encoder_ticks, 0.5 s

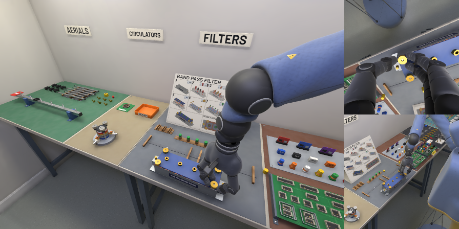R joints 124 20 -112 139 -60 14 148, 465 -19 89, 0 1 -100, 52 86 1, 21, tips 0 -23 177, 15 20 178, -15 21 178. Torso joints 595. Camera 140 25 577, 78 27 -57, 32 -95 0
3464,2281,776,3634,1364,2207,3729,21,0,-23,177,15,20,178,-15,21,178,595

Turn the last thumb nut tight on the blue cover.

3475,2280,768,3628,1373,2219,3100,21,0,-23,176,15,20,178,-15,21,178,595
